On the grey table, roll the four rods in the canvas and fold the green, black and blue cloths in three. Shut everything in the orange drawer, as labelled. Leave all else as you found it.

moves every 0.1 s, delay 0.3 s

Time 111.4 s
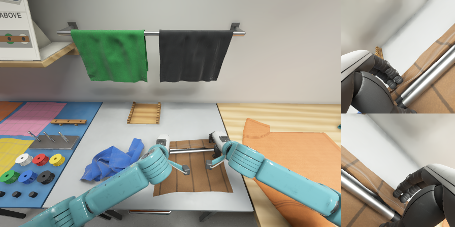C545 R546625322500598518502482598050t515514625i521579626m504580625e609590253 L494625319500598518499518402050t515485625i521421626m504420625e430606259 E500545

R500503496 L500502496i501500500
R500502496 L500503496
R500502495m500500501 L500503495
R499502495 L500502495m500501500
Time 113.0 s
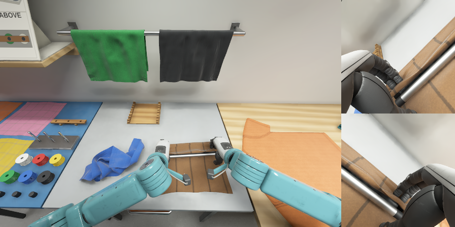C545 R546626316500599517502483598049t516515625i521579626m504579626e610590249 L494625313500598517499517402050t515486625i521421625m504421625e429608255 E500545

R500497500499500500500t500500501 L500497500499500499500
R500493500498499500500 L500494500497500499500
R500490501497499500500 L500492500497500500500
R501491501497500500500 L500492501497500500500m499500500
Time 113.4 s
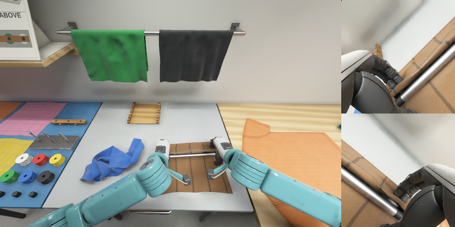C545 R546626316500599517502483599051t515514624i521579626m504579626e610590249 L494625313500599517499517402050t515486625i521421625m505421625e429608255 E500545

R500494505498500500500 L500494505498500500500
R500497510 L500497509
R500500512 L500500510
R500502510 L500502509
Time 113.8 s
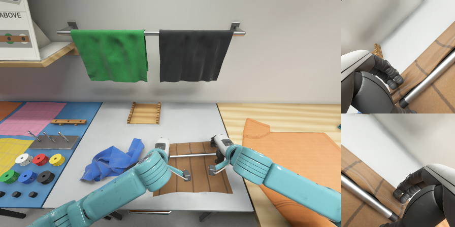C545 R546622316500599513501487599051t515514625i521579626m504579626e610589251 L494622313501599513499513401050t515486625i521421625m504421625e431607256 E500545

R500503506 L500504505
R500505502 L500505502
R500507499 L500506500
R500506499 L500505499
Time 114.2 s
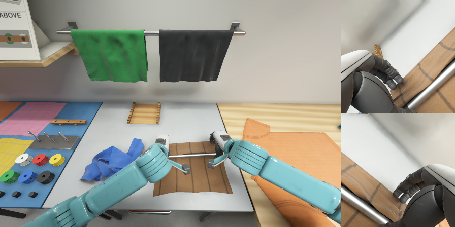C545 R546622320500599513501487599050t515514625i521579626m504579626e609589253 L494623317501599512499512401050t515486625i521421625m504421625e432606258 E500545

R500504497 L500503497
R500501495 L500501495
R500500494 L500501494
R500501494 L500501495
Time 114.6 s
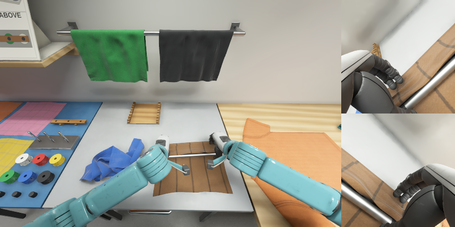C545 R546625320500599513501487599050t515514625i521579626m504579626e609590253 L494625317501599513499513401050t515486625i521421625m504421625e431607258 E500545

R500501494 L500501495
R500501494499500500500m501500500 L500501495
R500501494 L500501495
R500501494 L499501494
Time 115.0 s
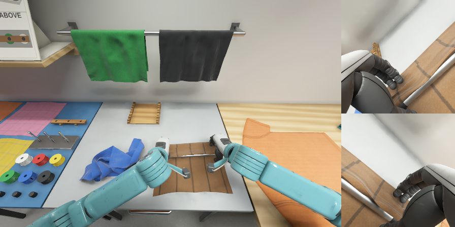C545 R546625318500599513501487599051t515514625i521579626m504580625e610590251 L494625314501599513499513401050t515486625i521421625m504421625e431607256 E500545

R500501494 L499501494
R500501494 L500501495i499500500
R500501494 L500500495
R500501494 L500500495
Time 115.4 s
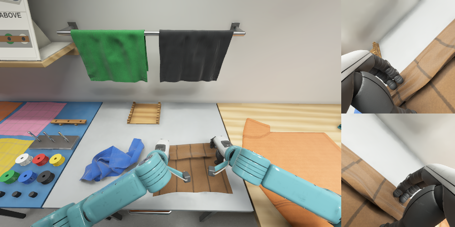C545 R546625315500599513501487599051t515514625i521580626m505580625e610590250 L494625312501599513499513401050t515486625i522421625m504421625e431608255 E500545

R500500495m499500500 L500500495
R500500495 L500500495e499500501
R500500494 L500500495e499499501
R499500494 L500500495
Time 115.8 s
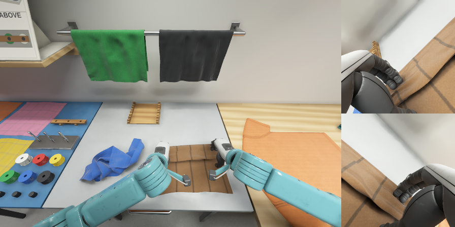C545 R546625313500599513501487599051t515514625i521580626m505580625e611590248 L494625310501599513499513401050t515486625i521421625m504421625e430608254 E500545

R499500494 L500500495
R500501495m501499500 L500500495
R501501497
R500500498
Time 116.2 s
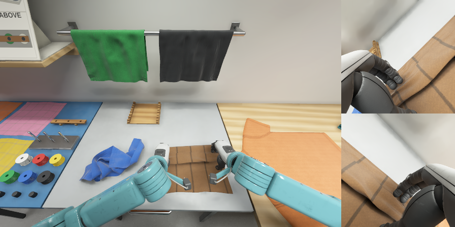C545 R546625310500599512501488599051t515514625i521580626m504580625e611590247 L494625307501599513499513401050t515486625i521421625m504421625e430608253 E500545

hold
hold
Rm500500499 L500500500499500500500t500501499m501500500
R500497501498500501500t500495500i500505500m500505500e501496506 L500496499498500500500t500505499i501495500m501494500
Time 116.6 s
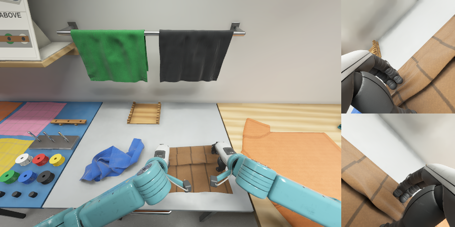C545 R546625309500599513501487599051t515514625i521580626m505580625e612590246 L494625306501599513499513401050t515486625i521421625m504421625e430608253 E500545

R500493501496500501500m500506500 L500493499496500500500
R500490501495500500500 L500491500495500500500t500504500m500495500
R500491501495500500500 L500491501495500501500m499499500
R500494504497500500500t500493500i500507500m500506500 L501494503496500501500t500507500i500494500m499495500
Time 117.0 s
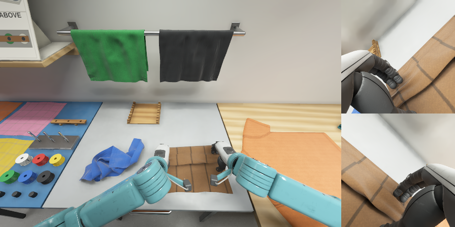C545 R546624309500599510501490599055t515512625i521582626m505582625e612589247 L494624306501599510499510401055t515488624i521418625m505418625e430608253 E500545

R500497507498500500500t500488500i500512500m500511500 L501498506497500500500t500512500i500489500m500489500
R499499508498500500500 L500499507498499500500i500489500
R500500507497500500500 L500499507498499500500
R501500508 L500500507498500500500
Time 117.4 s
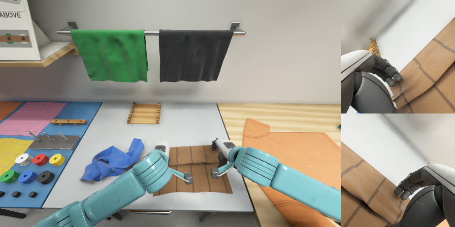C545 R546621310500600505501495600067t515506625i521588626m504588625e611588251 L494621307500600504499504400066t515494624i522413625m504413625e433608256 E500545

R500499508498500500500 L500500507
R500499508498500500500 L499500508498500500500
R500499508498500500500 L500499508498500500500
R500500508498500500500 L500500507498500500500
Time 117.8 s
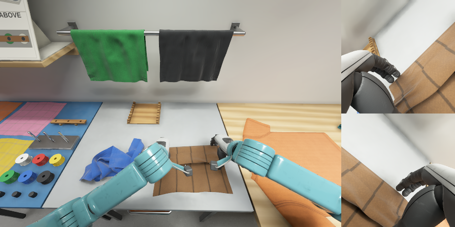C545 R546621313500600501501499600084t515497625i521596626m504596625e610588254 L494621310500600501499501400084t515502624i522404625m504404625e435607258 E500545

R500501507498500500500 L500500507498500500500
R500503505 L500503504
R500505503 L500506502
R500508501 L500508500
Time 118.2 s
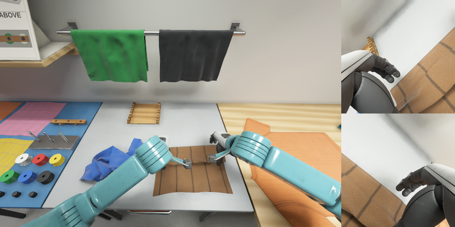C545 R546620316500600498501502600084t515497625i521596626m504596625e608588256 L494621313500600498499498400084t515503624i522404625m504404625e436606260 E500545

R500508500 L500508500
R500508499 L500508500
R500508499 L500508500
R500508500 L500508500
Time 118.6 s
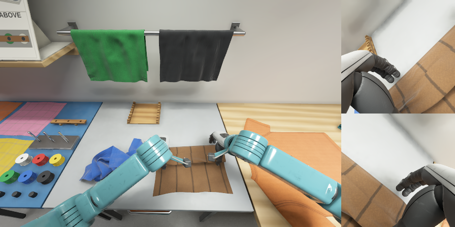C545 R546623318500600497501503600084t515497625i521596626m504596625e608588257 L494623314500600497499497400084t515503624i522404625m504404625e436606260 E500545

R500508501 L500508500
R500505500
hold
hold
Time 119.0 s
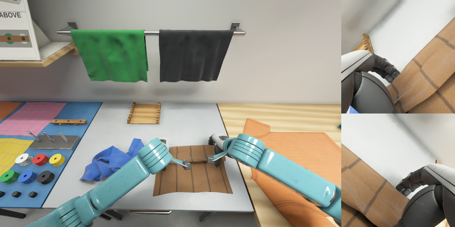C545 R546626317500600497501503600084t515497625i521596626m504596625e608589255 L494626314500600497499497400084t515503624i522404625m504404625e435607258 E500545

hold
R500496501501500500500t501503500i500496500m500495500 L500496501501500500500t500494500i500506500m500505500
R500491502502500500500 L499492502502500500500
R500489503503500500500i500496500m500495500 L500489503503500500500t500498500i500501500m500501500e497497505
R500489503503500500500t500503500i500497500 L500489502504500500500t500494500i499503500m500502500
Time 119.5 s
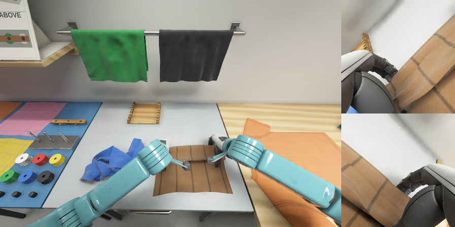C545 R546627317500600498501502600084t515497625i521596626m504596625e608590255 L494627314500600497499497400084t515503624i522404625m504404625e435607258 E500545

R500491500503500500500 L500491500503500500500t500499500i500501500
R500494496503500500500t500499500i500501500 L500494496502500500500i500502500
R500497491t500503500i500497500m500497500 L500497492502500500500
R500499488t500499500i500501500m499500500 L500500490
